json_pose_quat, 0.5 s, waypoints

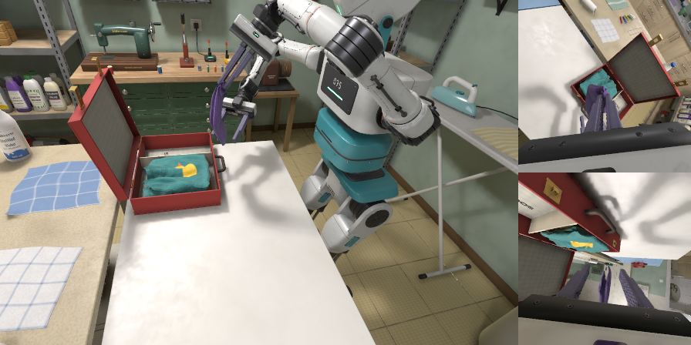R 486 -97 162, 52 78 -35, -83 55 0, 71. L 497 -24 386, 59 6 -80, 72 -48 50, 7. Base. Camera 618 729 681, -24 -74 -63, -96 26 7
{"right": {"position": [0.486, -0.097, 0.162], "rotation": [0.504, -0.387, 0.723, 0.271], "gripper": 0.071}, "left": {"position": [0.497, -0.024, 0.386], "rotation": [0.135, 0.811, 0.493, 0.283], "gripper": 0.007}, "base": [0.000, 0.000, 0.000]}

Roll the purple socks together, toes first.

{"left": {"position": [0.484, -0.037, 0.380], "rotation": [0.135, 0.811, 0.494, 0.283], "gripper": 0.008}}
